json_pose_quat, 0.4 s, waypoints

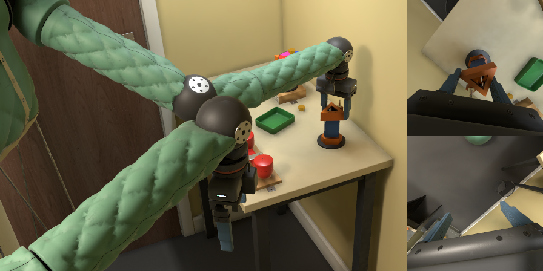R 743 -219 386, 0 0 -100, 0 100 0, 110. L 885 556 114, 0 0 -100, -92 39 0, 62. Base. Camera 937 -899 1072, -26 78 -57, 96 24 -11
{"right": {"position": [0.743, -0.219, 0.386], "rotation": [0.001, 0.000, -1.000, -0.001], "gripper": 0.110}, "left": {"position": [0.885, 0.556, 0.114], "rotation": [0.000, 0.552, -0.834, 0.001], "gripper": 0.062}, "base": [0.000, 0.000, 0.000]}

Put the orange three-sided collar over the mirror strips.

{"right": {"rotation": [0.001, 0.000, -1.000, 0.000]}, "left": {"position": [0.885, 0.556, 0.109], "gripper": 0.052}}
